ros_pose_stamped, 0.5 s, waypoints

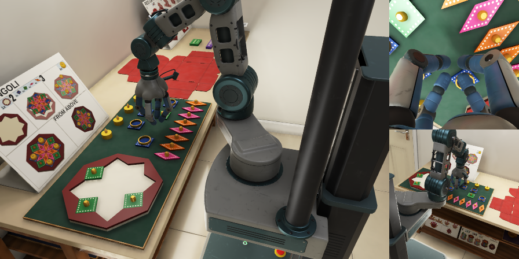R 434 -154 78, 0 1 -100, -14 99 1, 22, tips 0 -20 157, 20 0 158, 0 21 157, -20 0 158. Base. Camera 7 636 665, 27 -76 -59, -95 -31 -4
pose: {position: {x: 0.4340, y: -0.1541, z: 0.0781}, orientation: {x: 0.068, y: -0.998, z: -0.004, w: 0.000}}
gripper: {position: 0.0223}
thumb: {thumb_x: 0.0000, thumb_y: -0.0204, thumb_z: 0.1573}
index: {index_x: 0.0202, index_y: 0.0000, index_z: 0.1577}
middle: {middle_x: 0.0000, middle_y: 0.0208, middle_z: 0.1571}
ring: {ring_x: -0.0204, ring_y: 0.0000, ring_z: 0.1577}
base: {forward: 0.0000, left: 0.0000, turn_left: 0.000}

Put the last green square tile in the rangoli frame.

pose: {position: {x: 0.4575, y: -0.2637, z: 0.0662}, orientation: {x: 0.015, y: -1.000, z: 0.001, w: 0.000}}
thumb: {thumb_x: 0.0000, thumb_y: -0.0201, thumb_z: 0.1573}
index: {index_x: 0.0197, index_y: 0.0000, index_z: 0.1576}
middle: {middle_x: 0.0000, middle_y: 0.0205, middle_z: 0.1570}
ring: {ring_x: -0.0203, ring_y: 0.0000, ring_z: 0.1576}
base: {forward: 0.0002, left: 0.0000, turn_left: 0.000}
